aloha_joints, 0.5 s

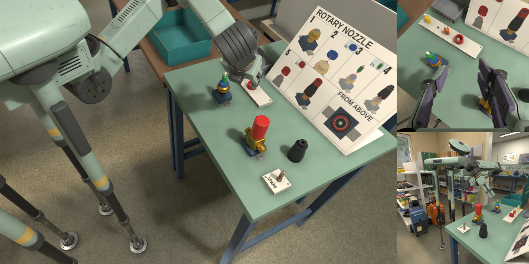R joints -3 117 74 114 90 114 -122, 560 -318 1043, 59 15 -79, 24 -97 0, 52. Torso joints 619. Base. Camera 22 -611 1543, 46 40 -79, 69 -72 4
[-0.054, 2.045, 1.297, 1.998, 1.570, 1.996, -2.134, 0.43, 0.619, 0.000, 0.000, 0.000]

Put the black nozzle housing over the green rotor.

[0.241, 1.957, 1.367, 1.509, 1.523, 1.938, -1.977, 0.43, 0.619, 0.000, 0.000, 0.000]
